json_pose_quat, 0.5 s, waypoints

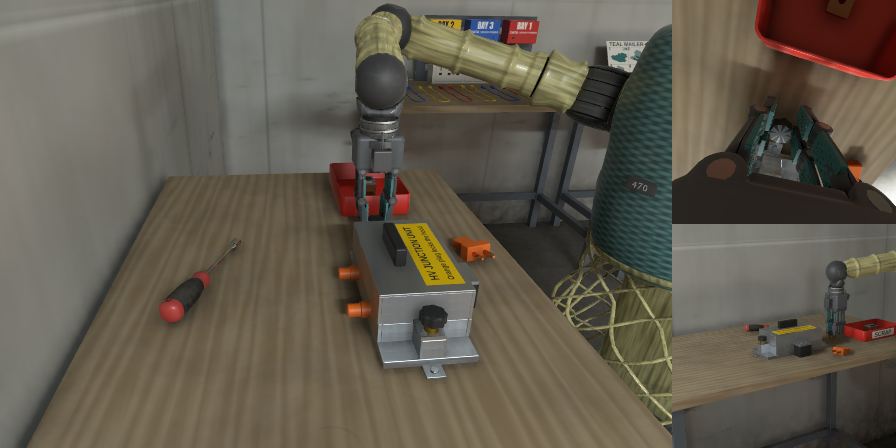R 703 -159 44, 0 1 -100, -94 33 0, 28. Base. Camera 1116 522 409, -40 -80 -44, -90 44 2
{"arm": {"position": [0.703, -0.159, 0.044], "rotation": [0.002, -0.580, 0.815, 0.004], "gripper": 0.028}, "base": [0.000, 0.000, 0.000]}

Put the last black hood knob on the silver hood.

{"arm": {"position": [0.719, -0.111, 0.120], "rotation": [0.001, -0.651, 0.759, 0.001], "gripper": 0.019}}
